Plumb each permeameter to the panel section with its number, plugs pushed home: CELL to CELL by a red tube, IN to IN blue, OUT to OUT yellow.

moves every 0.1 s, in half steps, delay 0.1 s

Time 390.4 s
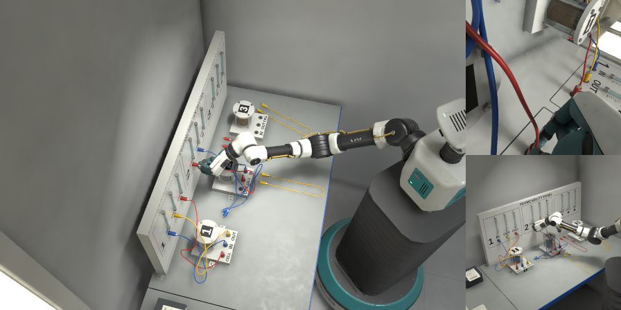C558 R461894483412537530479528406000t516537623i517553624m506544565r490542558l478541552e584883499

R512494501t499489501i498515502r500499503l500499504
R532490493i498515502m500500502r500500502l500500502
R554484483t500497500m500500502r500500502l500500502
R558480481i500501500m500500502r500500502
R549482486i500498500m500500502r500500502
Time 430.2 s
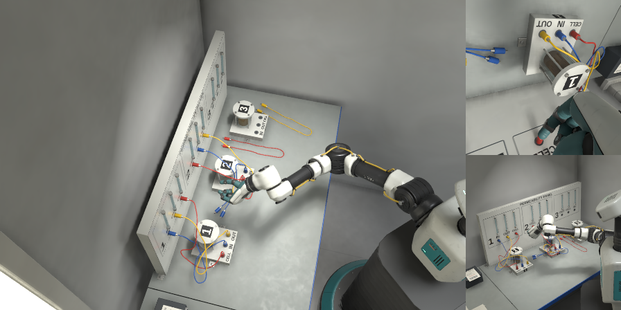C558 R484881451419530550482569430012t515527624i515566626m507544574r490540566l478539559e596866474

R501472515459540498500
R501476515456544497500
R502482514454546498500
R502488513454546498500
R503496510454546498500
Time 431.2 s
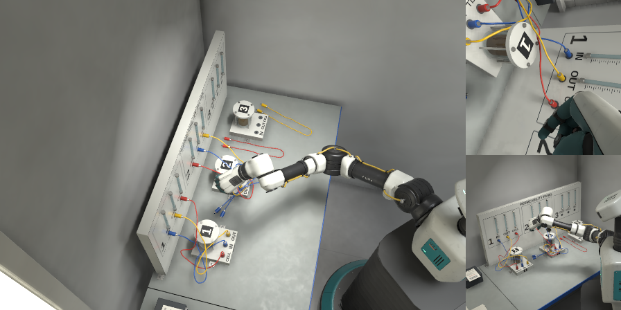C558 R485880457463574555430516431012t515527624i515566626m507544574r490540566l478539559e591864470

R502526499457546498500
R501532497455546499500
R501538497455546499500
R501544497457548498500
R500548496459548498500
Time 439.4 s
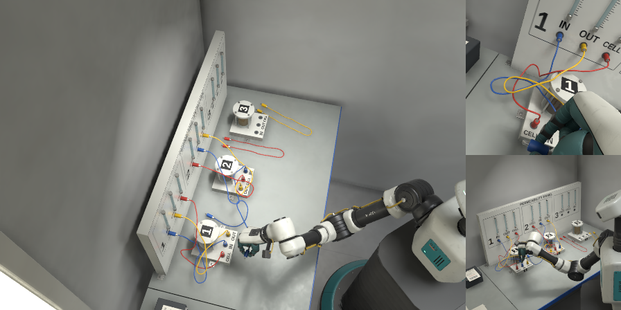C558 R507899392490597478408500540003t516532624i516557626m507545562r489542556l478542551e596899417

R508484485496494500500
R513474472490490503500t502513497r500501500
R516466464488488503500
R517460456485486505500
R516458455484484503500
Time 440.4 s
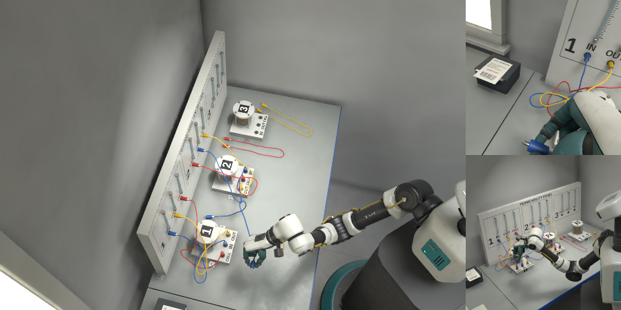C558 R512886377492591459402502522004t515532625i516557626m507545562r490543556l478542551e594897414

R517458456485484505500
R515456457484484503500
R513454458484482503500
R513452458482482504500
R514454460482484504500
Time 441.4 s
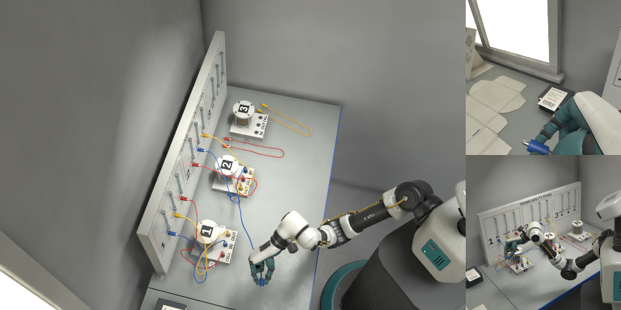C558 R518866356501577436400497495004t516532625i516557626m507545562r490543556l478542551e590893408

R509474478492490502500
R506484488
hold
hold
hold
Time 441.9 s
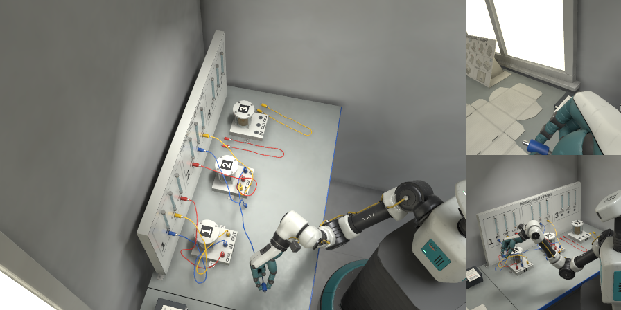C558 R520861351504573431401495488004t516532625i516557626m507545562r490543556l478542551e588891407

hold
hold
R504498498
hold
hold
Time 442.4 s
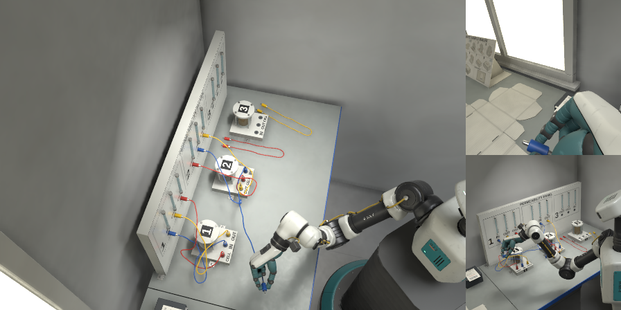C558 R520861351504573431401495488004t516532625i516557626m507545562r490543556l478542551e588891407

hold
hold
hold
hold
R504496498
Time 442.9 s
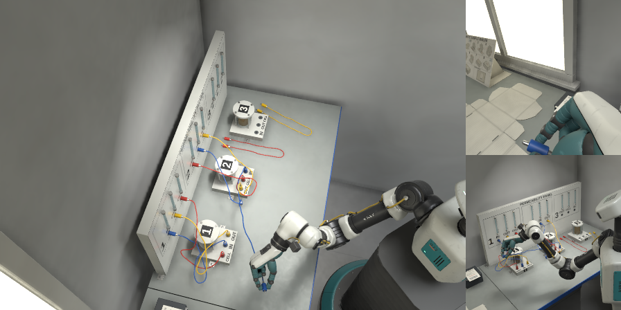C558 R520861351504573431401495488004t516532625i516557626m507545562r490543556l478542551e588892407

hold
R505494496
R505492493497500499500
R506490490497498499500
R506488490496496497500
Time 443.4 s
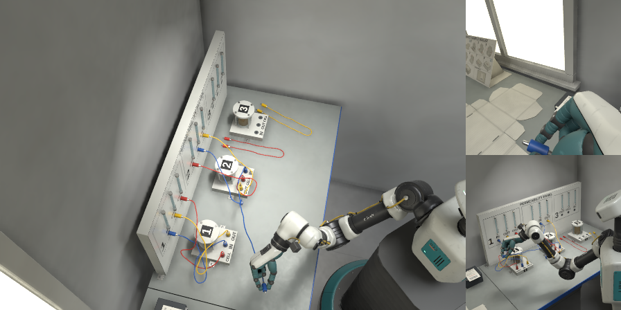C558 R520861351504572431401495488004t516532625i516557626m507545562r490543556l478542551e588891406

R507486492
R507486492496498497500
R507488492496498500500
R506488490496496500500
R506488490497496499500
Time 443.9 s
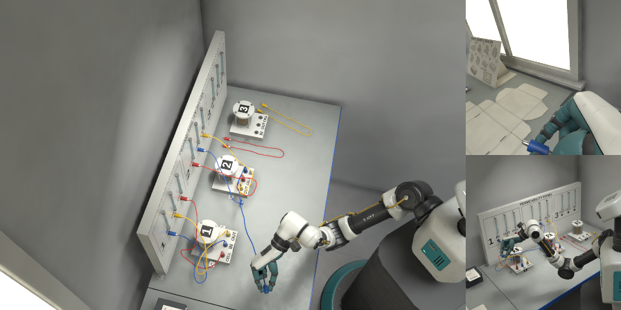C558 R521859349507570429401497486004t516532625i516557626m507545562r490543556l478542551e587890405

R506486490496498497500
R508488489496498497500
R509488491
R507488492497498499500
R506488490497498499500
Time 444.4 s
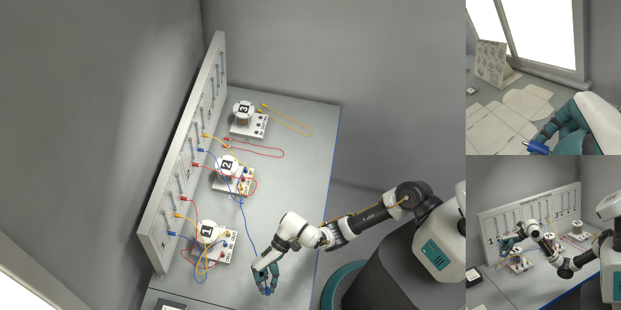C558 R522857346510568428401498484004t516532625i516557626m507545562r490543556l478542551e587890404

R506488490496496497500
R506486490496496497500
R507486492
R506488490497498499500
R508488489497498499500
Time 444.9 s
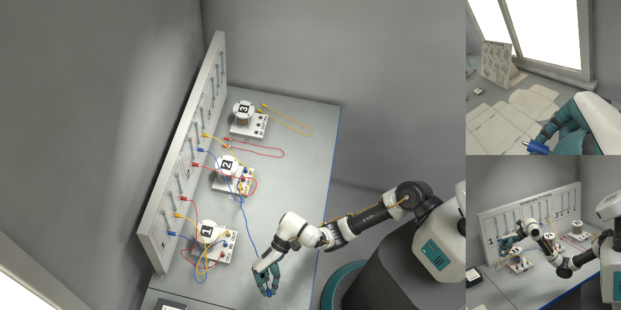C558 R523854345513566426402499482004t516532625i516557626m507545562r490543556l478542551e586888403

R506488490495496498500
R506488490
R507488492496498497500
R507488492497498499500
R506488490497498499500
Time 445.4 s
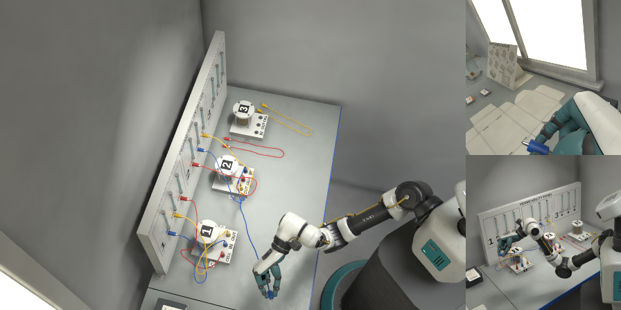C558 R524852343515564425402500480004t516532625i516557626m507545562r490543556l478542551e585888402

R506488490497496499500
R508488489496496497500
R506488490
R506488490496498497500
R506488490497498499500
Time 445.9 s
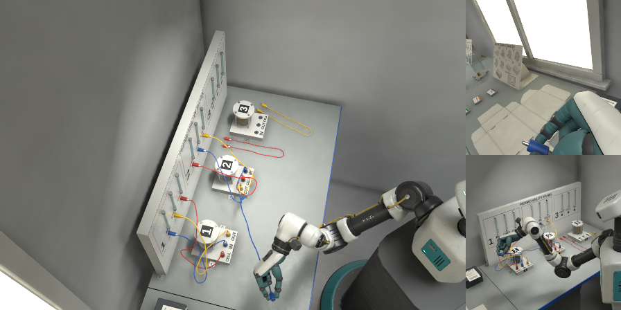C558 R525850341518562423403501477004t516532625i516557626m507545562r490543556l478542551e585887401

R507488492496498500500
R507486492496498500500
R509488491496496497500
R508488489496496497500
R506488490
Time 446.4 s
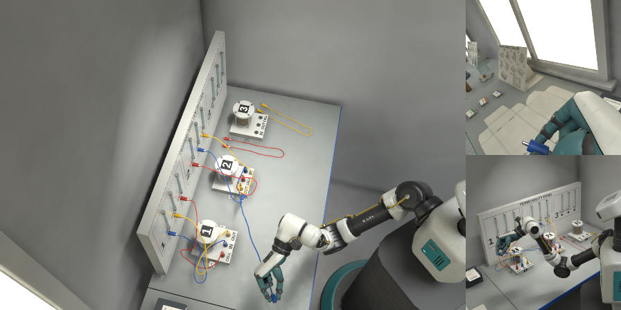C558 R526848339521559422403501475004t516532625i516557626m507545562r490543556l478542551e584886400

R506486490497498499500
R506488490496498497500
R506488490496496497500
R506488490
R507488492497498499500
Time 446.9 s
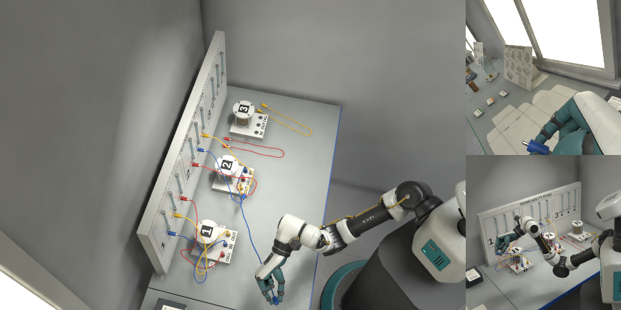C558 R527846336524556421404503473004t516532625i516557626m507545562r490543556l478542551e583885399

R509488491497498499500
R508488489495498498500
R506486490
R506488490496496497500
R507488492
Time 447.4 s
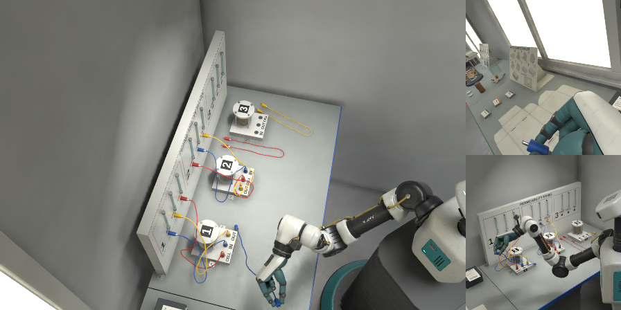C558 R528844334526554420404503471004t516532625i516557626m507545562r490543556l478542551e583884397

R507490492496496497500
R506488490
R506488490497498499500
R508488489497498499500
R507488492496496497500
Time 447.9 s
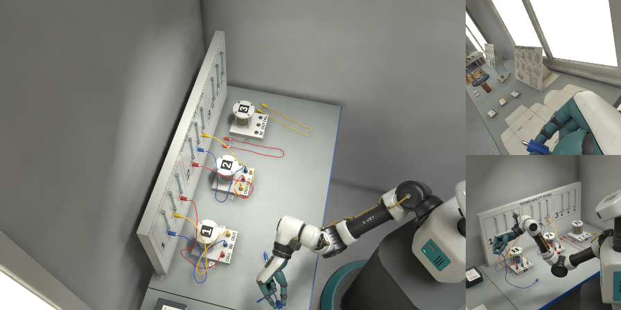C558 R529842332529552419405504469004t516532625i516557626m507545562r490543556l478542551e582883396

R507488492
R507488492497498499500
R508488489496498500500
R506488490495498498500
R506488490496498497500
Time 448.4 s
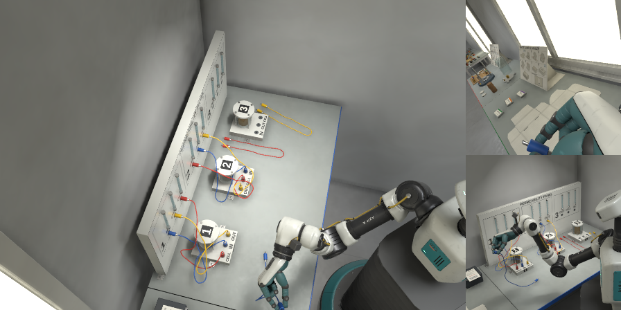C558 R530840330531549419406505466004t516532625i516557626m507545562r490543556l478542551e582882395

R506488490496498497500
R506488490497496499500
R507488492497496499500
R507488492497496499500
R507488492497498499500
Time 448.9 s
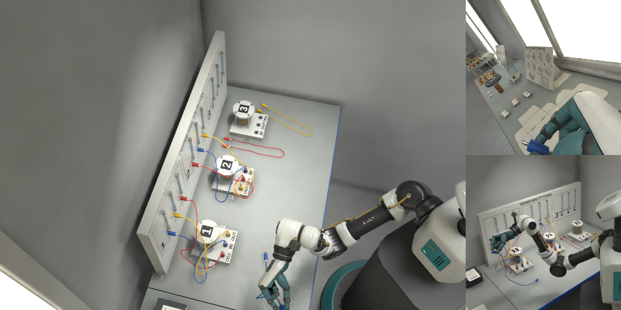C558 R531837328534546418407505464004t516532625i516557626m507545562r490543556l478542551e582881394

R507490492497498499500
hold
hold
hold
hold
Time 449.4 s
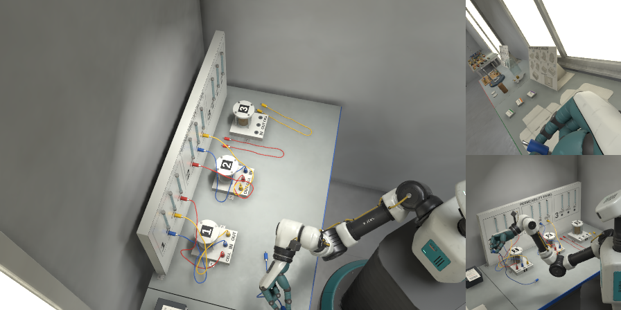C558 R532836327536544418407505463004t516532625i516557626m507545562r490543556l478542551e582880393

hold
hold
R505508511503508496500
R508522525505516493500
R513546549510528489500
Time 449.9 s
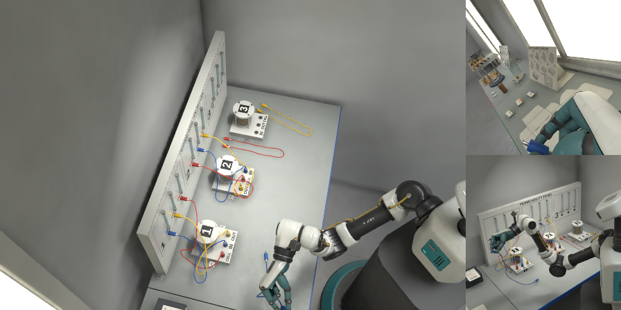C558 R532837328535544418407506464004t516532625i516557626m507545562r490543556l478542551e582881393

R517564567513538485500
R519578582515546481500
R519582586516550479500t502516495i503482493
R519584586516550479500t502518494i504480491
R519586586516550479500t502521492i504477489
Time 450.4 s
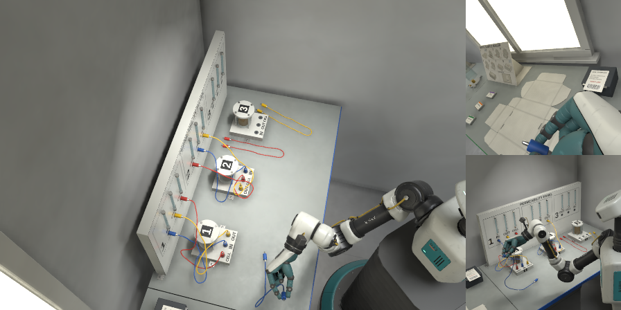C558 R534852344514550414402521496004t516532625i516557626m507545562r490543556l478542551e591893402

R519582582517548481500t503524491i505475488
R518578578517546481500t503527489i505474487
R515560559515536484500t504528489i504472486
R511542541510526489500i505473486
R507518519
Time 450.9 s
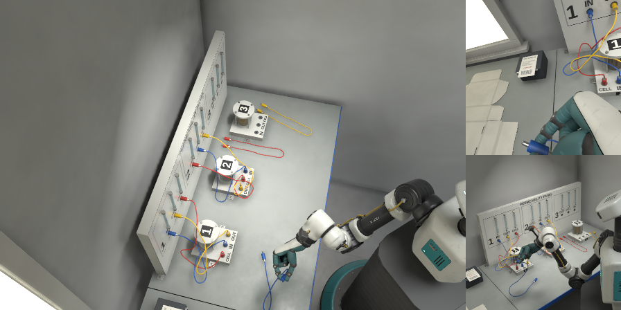C558 R537872363491559420412534535003t515532625i516556625m507545562r490543556l478542551e604903408

R503506507t503521493i503479491
Rt503513496i502487495r500500499
R502498499502500499500
Ri499486494
hold
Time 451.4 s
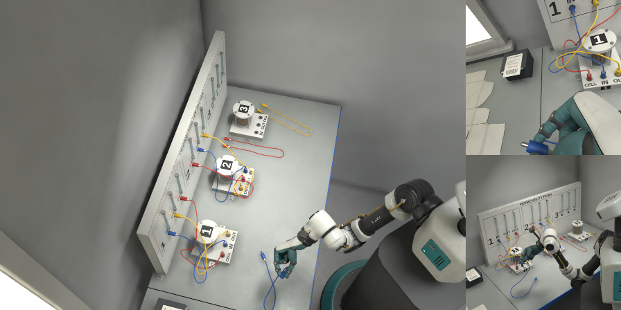C558 R537875366488561422415535540004t516532625i517556626m507545562r490543556l478542551e606904408

hold
R504496498
B500500499
B501500492
B503499480
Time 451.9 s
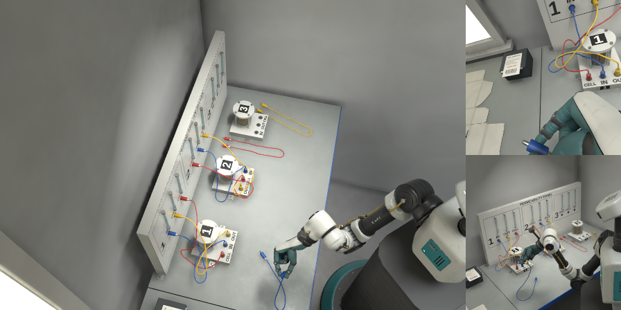C558 R537875366488562422416535540004t517532625i516556625m507545562r490543555l478542551e606904408

B505498465
B507497453
B508496442
B510495433
B511495427
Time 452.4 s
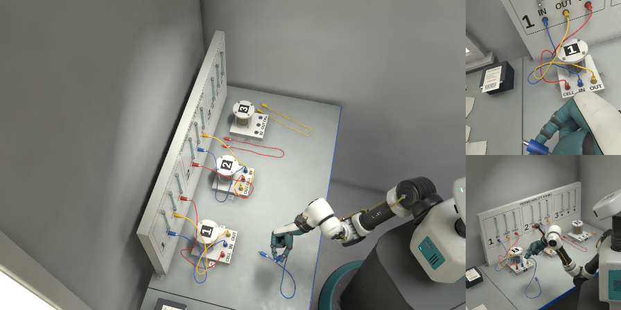C558 R534875383478562424421535551004t517532625i516556625m507545562r490543555l478542551e607904416

B511495422
B511495419
B511495419
B511495422
B511495426
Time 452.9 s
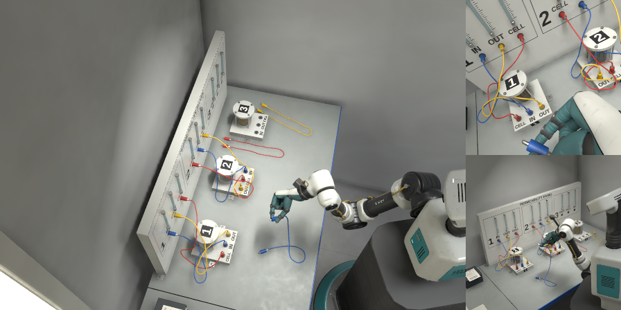C558 R533875421459562433438535570004t517532625i516556625m507545562r490543555l478542551e613904433

B510495433
B508496443
Rt500514496 B506497454
B505498466
B503499480
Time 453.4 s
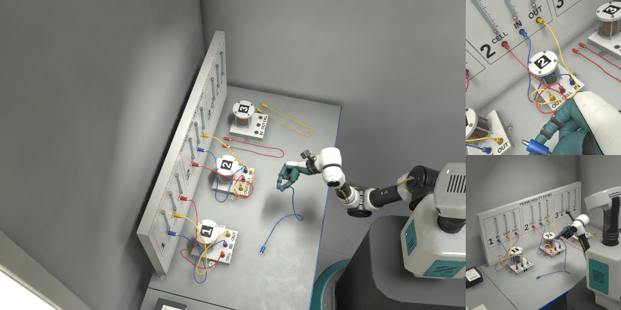C558 R541875451445562444456535582004t517532625i516556625m507545562r490543555l478542551e621904445

hold
hold
hold
hold
hold
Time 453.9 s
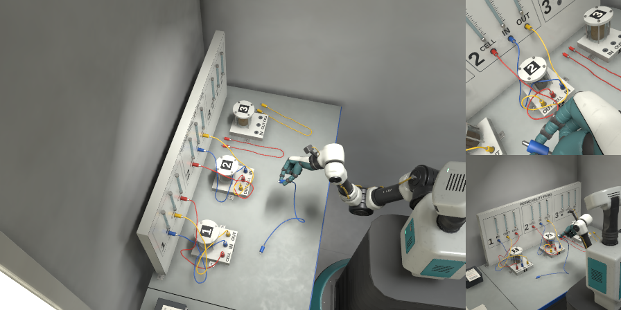C558 R543875455443562446458535584004t516532625i516556625m507545562r490543555l478542551e623904446

hold
hold
R508512507502508495500
R513530523506518488500
R520560541510532480500
R525580557514544473500
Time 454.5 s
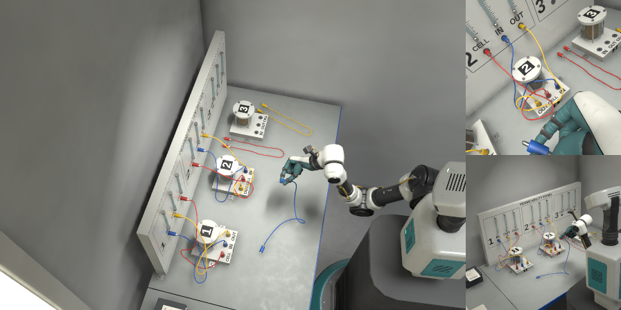C558 R544878458442564450464535586004t516532625i516556625m507545562r490543555l478542551e624905445

R532596567517552470500t502515495
R532600571519554466500t502518494i503483493
R532602571519554466500t503521493i504480491
R530602572518554465500t503523492i504477490
R528604573517556467500t503526490i505475488
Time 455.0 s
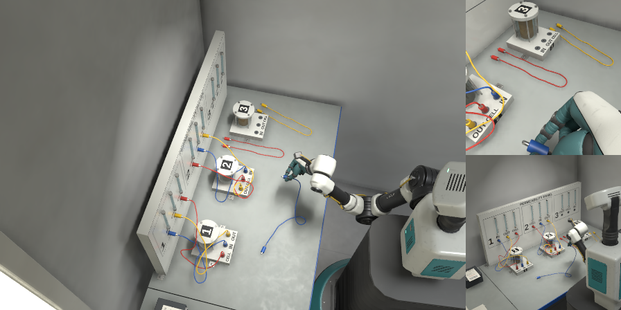C558 R550900474447582481508527596003t516532624i516556625m507545562r490543555l478542551e629908438

R527600574517554467500t504528488i506473486
R524598573518552469500
R514588571517546470500
R491568564512534479500t503528489
R466544559507522488500
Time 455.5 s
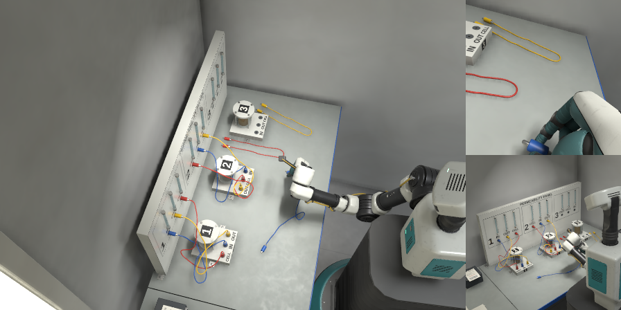C558 R557925493469594512552506585003t516533624i516556625m507545562r490543555l478542551e629908442

R445524551
R436512546
R431508546500500500500
R432508544
R440510538
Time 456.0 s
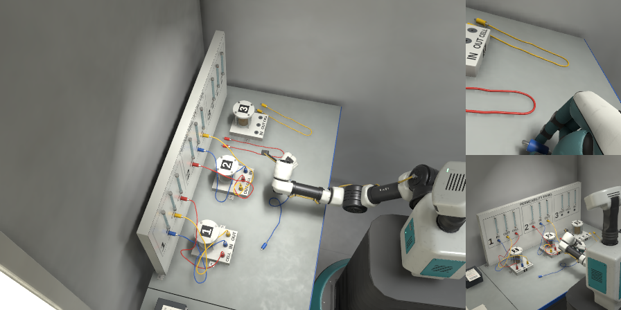C558 R545933507477596518561500579003t516532624i516556625m507545562r490543555l478542551e614899448

R452512530
R467512523
R477510516
R486508509
R491506504t502521493i504479491
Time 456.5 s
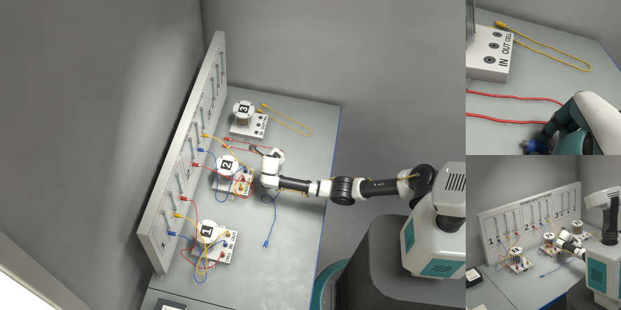C558 R534937514477596517561500579003t516532624i516556625m507545562r490543555l478542551e602888451

Rt501513496i502487495
hold
hold
hold
Rt500507499i501493498
Rt500500501i500499500
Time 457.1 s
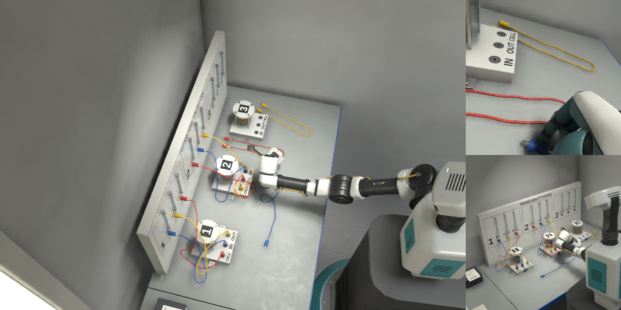C558 R532938515476596517561500580004t516532624i516556626m507545562r490543555l478542551e601887451

Rt500498500i500502500
Rt500496499i500504499
Rt499491499i499510499m500500502r500499502l500499501
R501498497t499490499i499512499m500497504r500498506l501497503
Rt499491500i499511500m500499506r500499504l501498505
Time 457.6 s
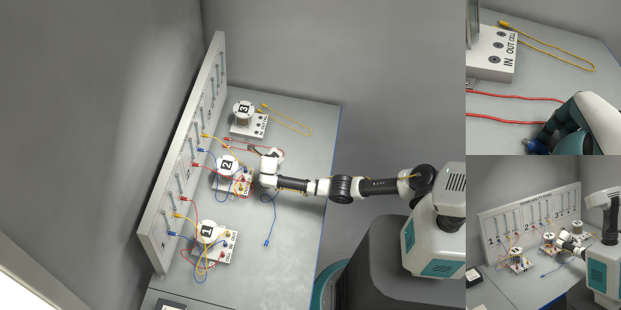C558 R532938515476596517561500579009t516529624i516561625m507545563r490543556l478541551e601887451

Rt499494500i499507500m500499508r500497504
R501490497t499500501i500502501m499500508r500499506l500500506
R503478496t500512498i501491498m500500504r500500504l500500503
R505456497t502524495i503479495m500501499r500501500l500501500
R507432497t503529491i504473491m500500497r500500497l501501497
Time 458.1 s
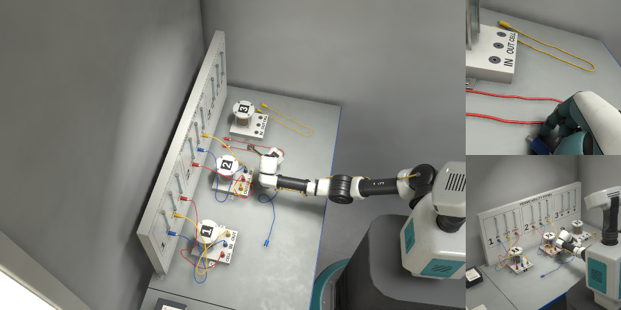C558 R532937515477596517561500579018t515524624i515570625m506543573r490540564l478539558e601887451

R507428497t500494502i499506502m500500502r500500502l501500502
R505438496m500500502r500500502l500500502
R503460496m500500502r500500502l500500502
Rt499493501m500500501r500500501l500500501
hold
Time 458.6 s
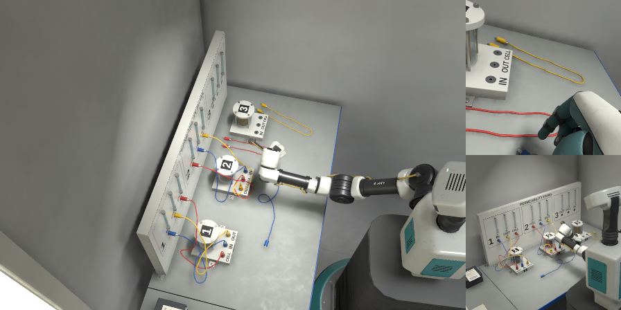C558 R533924515476596517561500580012t516528624i515567625m507543573r490540565l478540559e602887452

Rr500500501
hold
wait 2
R502488499498492496500t500503500i500497500
R502480499495484494500t501512497i501489497m500500498r500500498l500500498
R501468502489470492500t501506499i501495499m499500500r500500499l501500500
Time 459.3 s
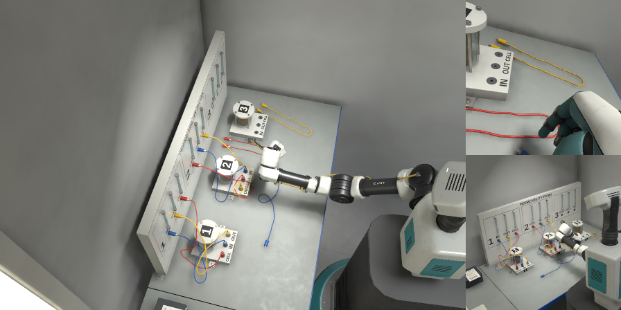C558 R533923515477596516558500581013t515527624i515566625m507543574r490540566l479539560e602887452

R501462502486458489500t500498501i500502501r500500501
R501456502485446487500i499506502m500500502l500500501
R500458500484442485500r500500501
R501462502487440486500
R500466500488440488500
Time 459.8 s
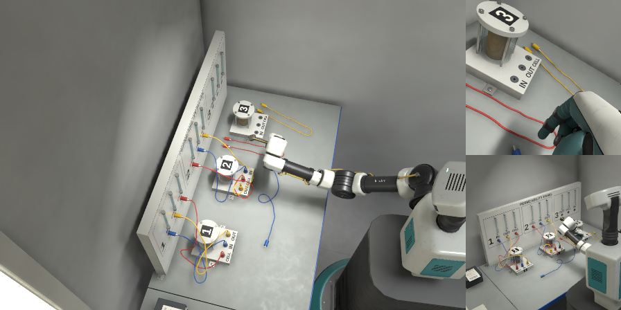C558 R533915515485599497524507597012t515528625i515566625m506543574r490540566l478539560e605888457

R500470500492438488500
R501474497494438492500
R501480497498438492500
R503484496499438494500
R502488495502436495500
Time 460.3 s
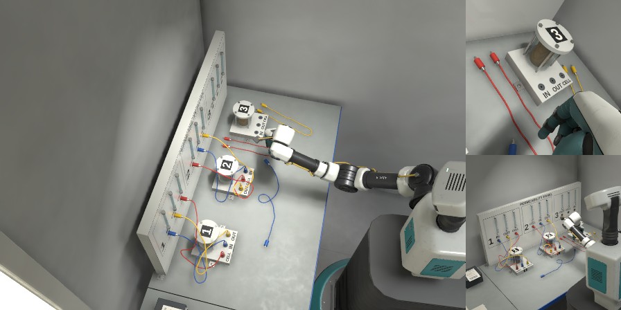C558 R533909514497599487474512596012t515527625i515566625m506543575r490540566l478539560e609888464

R504490494505436496500
R505494493507438497500
R507496492510438497500
R506496490512438501500
R506496490514438502500
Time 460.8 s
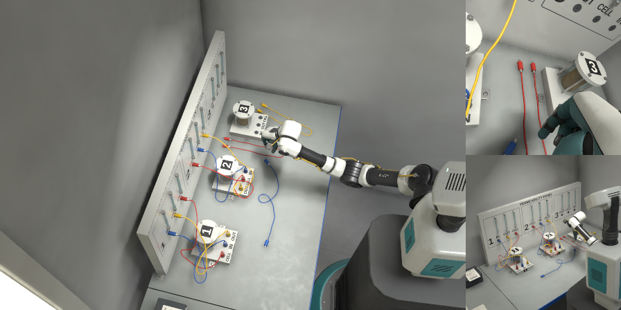C558 R534908514507600493430509571012t515527625i515566625m506543575r490540566l478539560e615889469

R508496489517440503500
R508496489519440502500
R508496489520440504500
R509496491520442506500
R511498490523442507500
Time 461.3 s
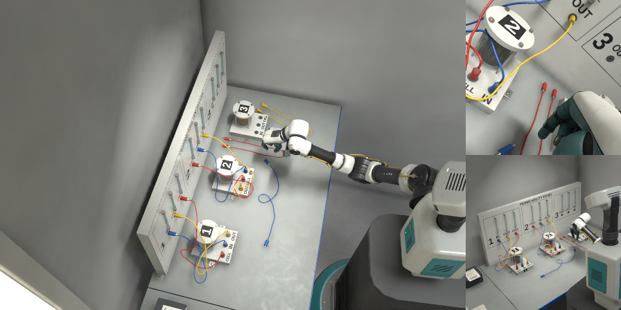C558 R536908512503599511404500529012t515527625i515566625m506543575r490540566l478539560e625891475

R511498490524444508500
R510498489528444511500
R509500491528446513500
R509506491530446512500
R510510493531448514500
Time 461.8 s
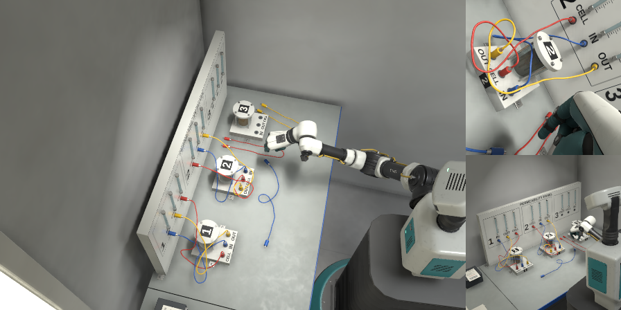C558 R537909511486594531402491482012t515527625i515566625m506543575r490540566l478539560e638892482

R510516493534448515500
R509522496535450517500
R507528497535452517500
R507534497535454518500
R507538497534458519500
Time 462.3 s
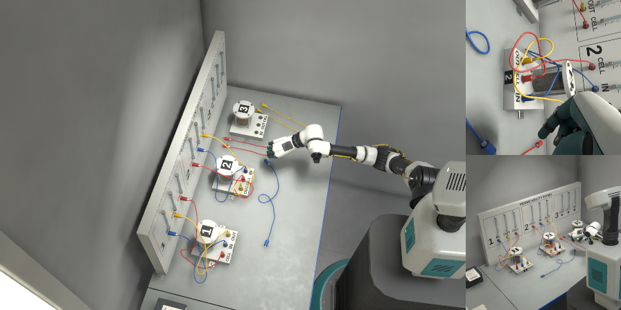C558 R538914511459580544419491442012t515527625i515566625m506543575r490540566l478539560e651890487

R507540497534462519500
R505538497530466517500
R505536497527472516500
R504526498519478511500
R504518498512486507500
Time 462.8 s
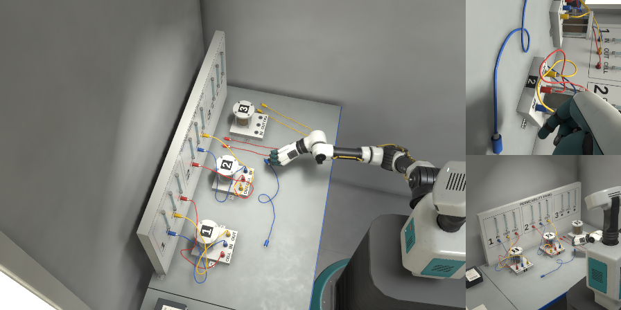C558 R538923511436561547440498420012t515527625i515566625m506543575r490540566l478539560e658889488

R502506499
R501502497503498501500
hold
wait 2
R501496497500502500500
R500496496500508500500
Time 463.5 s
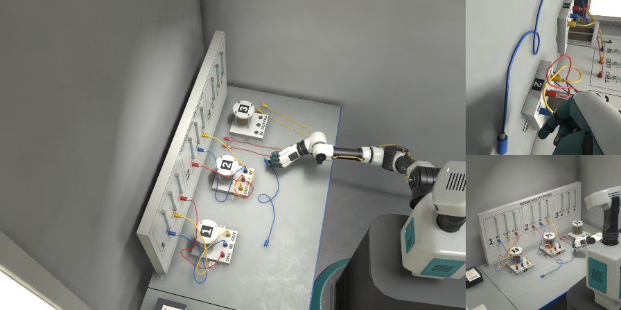C558 R538925511432557546444500417012t515527625i515566625m506543575r490540566l478539560e659890488

R498496492501514497500
R497496490501522497500
R496496491501526497500
R495496489500530500500
R495496489501532502500
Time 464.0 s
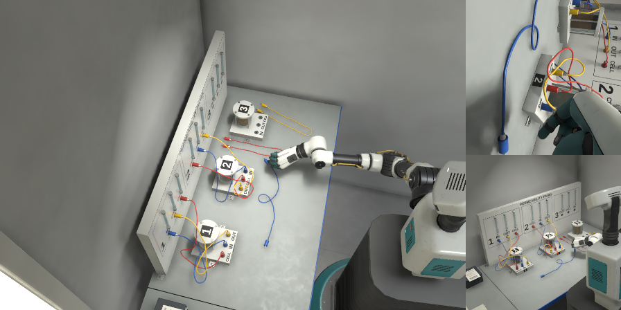C558 R538925510440558554434501425012t515527625i515566625m506543575r490540566l478539560e658895482

R497496488502532504500
R498496492502524504500
R499496494501516502500
R499496498501508502500
hold
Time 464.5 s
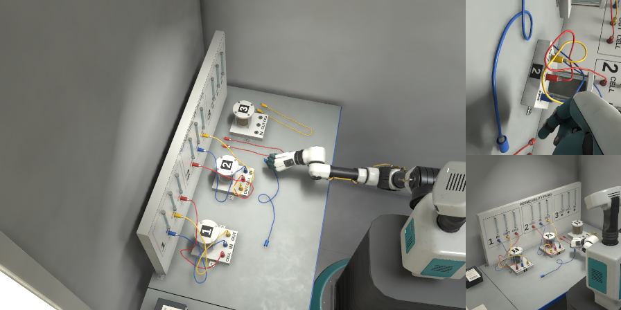C558 R537925509452558566419500441012t515527625i515566625m506543575r490540566l478539560e655903471

hold
hold
R498504501
R496514506
R491530513
